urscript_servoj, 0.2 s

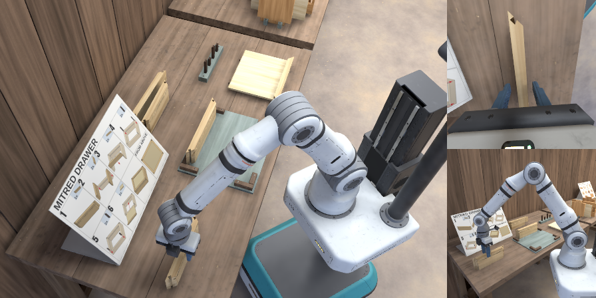R joints 4 29 106 0 45 133, 571 -34 84, -1 1 -100, -68 74 1, 46. Torso joints 440. Base. Camera 742 461 1303, -30 -50 -81, -88 48 3
servoj([0.0694, 0.5010, 1.8556, 0.0072, 0.7940, 2.3245])
rq_move(148)
set_torso([0.440])
set_base([0.000, 0.000, 0.0000])

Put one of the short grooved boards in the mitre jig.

servoj([0.0673, 0.5282, 1.8656, 0.0077, 0.7557, 2.3257])
set_base([0.000, 0.000, -0.0001])
